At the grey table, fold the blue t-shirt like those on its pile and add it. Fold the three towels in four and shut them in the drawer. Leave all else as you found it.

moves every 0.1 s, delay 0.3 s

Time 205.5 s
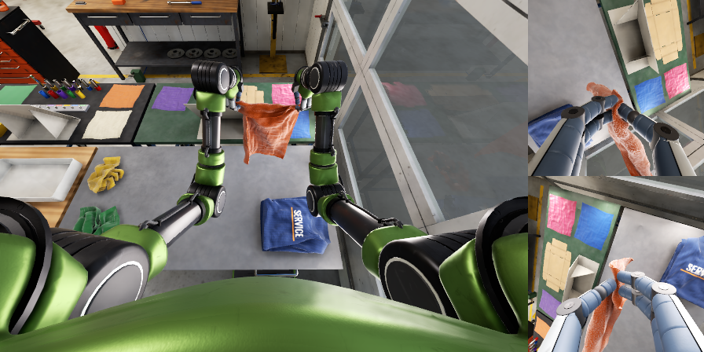C562 R533623396500595531543528414001t500492646i512510646m488510646e548636303 L473622395500595531542472587000t500509645i512495647m488494647e455635302 E500562

hold
hold
hold
hold
hold
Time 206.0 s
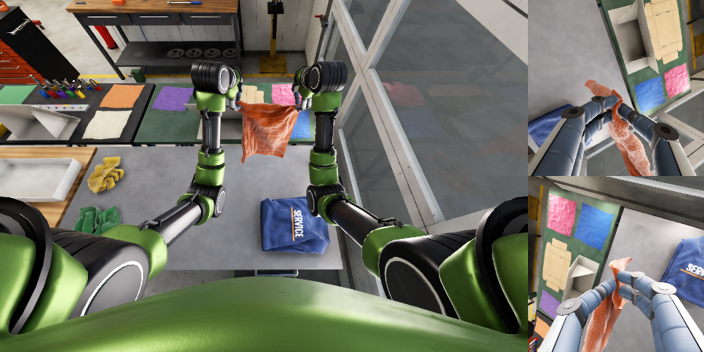C562 R533623396500595531543528414001t500492646i512510646m488510646e548636303 L473622395500595531542472587000t500509645i512495647m488494647e455635302 E500562

hold
hold
hold
hold
hold
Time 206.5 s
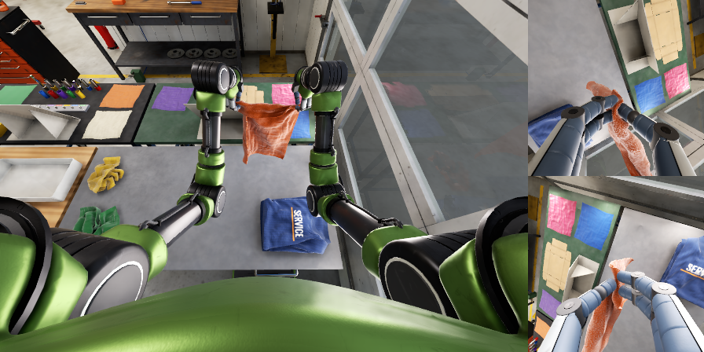C562 R533623396500595531543528414001t500492646i512510646m488510646e548636303 L473622395500595531542472587000t500509645i512495647m488494647e455635302 E500562

hold
hold
hold
hold
hold
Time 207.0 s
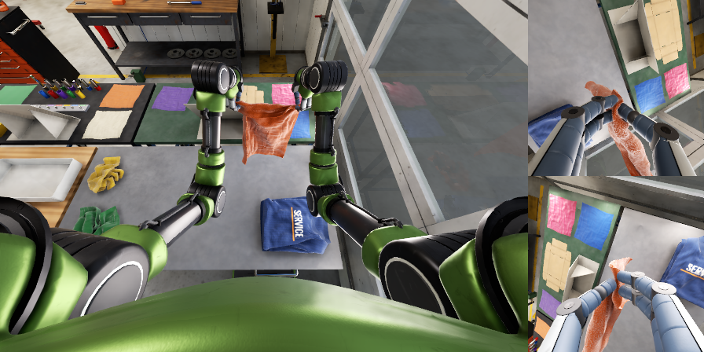C562 R533623396500595531543528414001t500492646i512510646m488510646e548636303 L473622395500595531542472587000t500509645i512495647m488494647e455635302 E500562

hold
hold
hold
hold
hold
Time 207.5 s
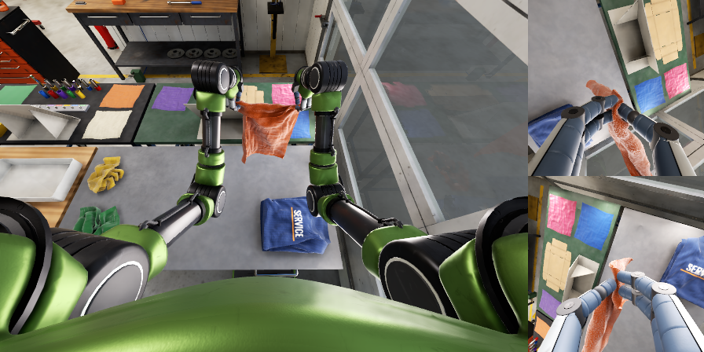C562 R533623396500595531543528414001t500492646i512510646m488510646e548636303 L473622395500595531542472587000t500509645i512495647m488494647e455635302 E500562

hold
hold
hold
hold
hold
